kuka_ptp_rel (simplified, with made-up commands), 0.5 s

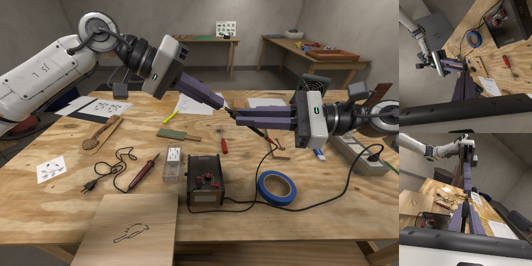R joints 45 62 -37 112 -55 42 -65, 496 -107 247, 34 92 -20, 91 -28 29, 18. L joints 85 32 -62 91 -68 64 -145, 503 -43 283, 6 -84 -54, 41 52 -75, 1. Torso joints 390. Base. Head 0 39. Camera 155 0 470, 78 0 -63, 0 -100 0

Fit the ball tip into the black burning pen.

R: PTP_REL {A1 0.04, A2 0.03, A3 -0.03, A4 0.10, A5 -0.06, A6 -0.06, A7 0.10}
R: GRIP(0.0)
L: PTP_REL {A1 2.52, A2 -5.64, A3 -0.39, A4 -10.50, A5 4.73, A6 8.90, A7 -2.45}
L: GRIP(0.0)
